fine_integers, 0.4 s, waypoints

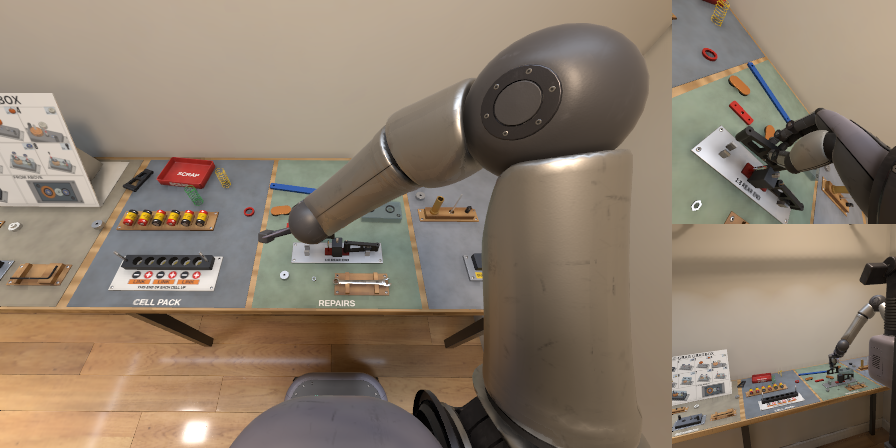R 451 46 117, 3 -1 -100, 100 -2 3, 3, tips 12 30 104, 22 44 105, 5 46 105, -9 35 48. Base. Head 0 56. Camera 122 0 620, 56 0 -83, 0 -100 0
45082,4612,11705,22265,21814,182,254,1211,2984,10399,2186,4373,10547,479,4623,10511,-857,3535,4781,0,0,0,11,9761

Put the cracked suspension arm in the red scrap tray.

49471,-3762,12957,22602,19188,1319,0,1613,4984,9599,1746,3275,10065,441,3793,10018,-855,3586,4727,-16,-7,-1,-4,9737
